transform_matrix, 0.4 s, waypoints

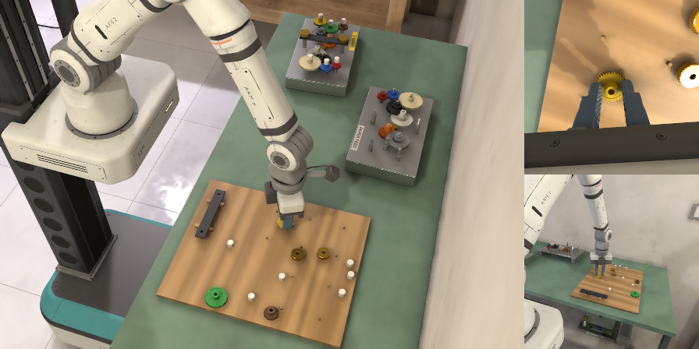R 533 -102 879, 0 1 -100, 45 -90 -1, 22. Base. Camera 714 -822 1893, -20 62 -76, 95 31 0
matrix: 0.895 0.445 -0.001 0.533 0.445 -0.895 0.005 -0.102 0.001 -0.005 -1.000 0.879; gripper: 0.022
base: 0.000 0.000 0.000

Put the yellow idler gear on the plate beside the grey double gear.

matrix: 0.895 0.445 -0.001 0.533 0.445 -0.895 0.005 -0.101 0.001 -0.004 -1.000 0.879; gripper: 0.000
